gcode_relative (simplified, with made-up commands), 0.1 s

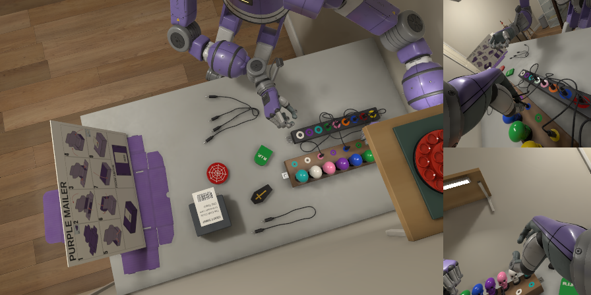R 354 309 185, 21 94 -27, 87 -5 50, 11, tips 17 29 107, 18 65 108, 6 44 74, -10 40 66. L 283 556 115, 14 -7 -99, -32 94 -11, 0, tips 16 -36 124, 16 -55 125, 7 -45 63, -10 -42 56. Base. Camera 746 213 1181, -22 -9 -97, -40 92 1

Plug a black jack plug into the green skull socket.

T1 G91 G1 X0.1 Y-2.4 Z0.5 A0.1 B-0.5 C0.0 S10.4
T2 G91 G1 X-0.6 Y3.6 Z-10.5 A0.4 B0.7 C0.2 S0.0
